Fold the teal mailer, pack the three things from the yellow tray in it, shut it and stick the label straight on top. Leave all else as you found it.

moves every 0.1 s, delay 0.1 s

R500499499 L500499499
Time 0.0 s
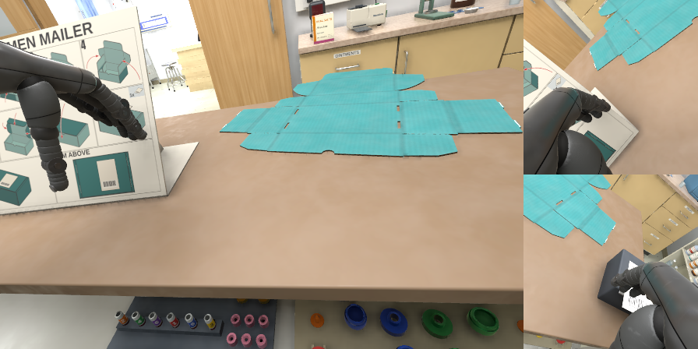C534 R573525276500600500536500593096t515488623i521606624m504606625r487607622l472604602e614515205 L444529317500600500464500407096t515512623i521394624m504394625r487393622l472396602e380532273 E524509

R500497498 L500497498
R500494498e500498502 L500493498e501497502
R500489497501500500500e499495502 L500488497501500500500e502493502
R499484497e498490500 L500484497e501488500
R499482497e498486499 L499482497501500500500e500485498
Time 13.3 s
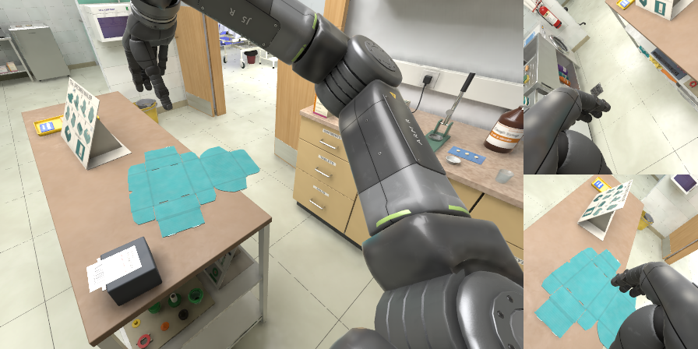C538 R451541361500600500435500576096t515488623i521606624m504606625r487607622l472604602e536530344 L354545266500600500565500424096t515512623i521394624m504394625r487393622l472396602e374549190 E460538

B500487500
B500478500
B500470500
B500462499
B500455499
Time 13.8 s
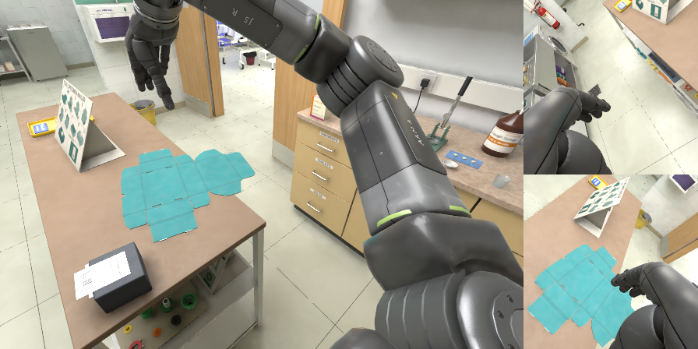C538 R452541362500600500435500576096t515488623i521606624m504606625r487607622l472604602e537530344 L355545267500600500565500424096t515512623i521394624m504394625r487393622l472396602e374549190 E460538

B500450499
B500445500
B500441500
B500438499
B500435499
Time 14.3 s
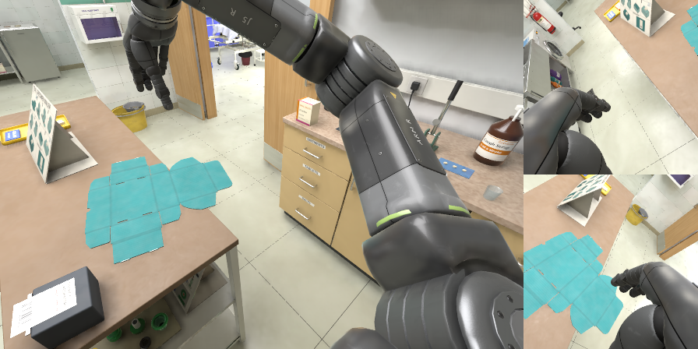C538 R451541361500600500435500576096t515488623i521606624m504606625r487607622l472604602e535530343 L354545267500600500565500424096t515512623i521394624m504394625r487393622l472396602e372549188 E460538

B500434499
B500432499
B500433499
B500435500
B500439500
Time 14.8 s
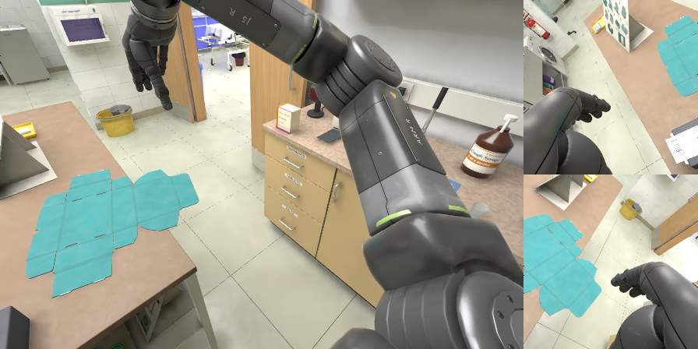C538 R451541361500600500435500576096t515488623i521606624m504606625r487607622l472604602e534530342 L354545266500600500565500424096t515512623i521394624m504394625r487393622l472396602e372549187 E460538

B500441499
B500446499
B500450500
B500456500
B500462499
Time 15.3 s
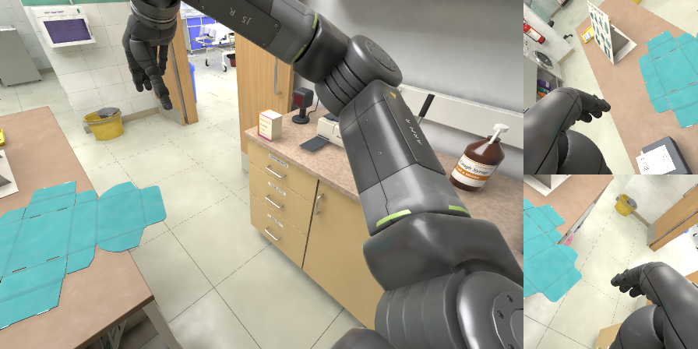C538 R451541361500600500435500576096t515488623i521606624m504606625r487607622l472604602e535530343 L354545266500600500565500424096t515512623i521394624m504394625r487393622l472396602e372549188 E460538

B500470499
B500478500
B500486500
B500493500
hold
